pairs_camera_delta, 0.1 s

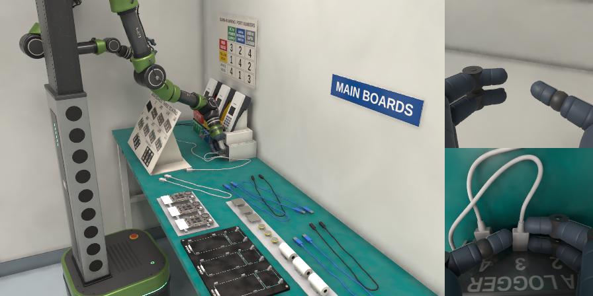R -17 31 1893, 9 90 42, -46 -34 82, 12, tips 0 -14 128, 12 14 130, -12 16 131. L -340 -517 2050, 82 -38 43, 15 87 47, 23, tips 0 20 130, 12 -20 130, -12 -19 130. Base. Camera 1557, 0 -93 -38

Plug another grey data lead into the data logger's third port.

R: position x=-1 y=+0 z=-1 grip=+13 thumb thumb_x=+0 thumb_y=-9 thumb_z=+2 index index_x=+0 index_y=+6 index_z=+1 middle middle_x=+0 middle_y=+4 middle_z=+0 | L: position x=+0 y=+0 z=+0 rotation rx=+0.1 ry=+0.0 rz=-0.1 grip=-1 thumb thumb_x=+0 thumb_y=+0 thumb_z=-1 index index_x=+0 index_y=+0 index_z=+0 middle middle_x=+0 middle_y=+0 middle_z=+0 | base forward=+0 left=+0 turn_left=+0.0
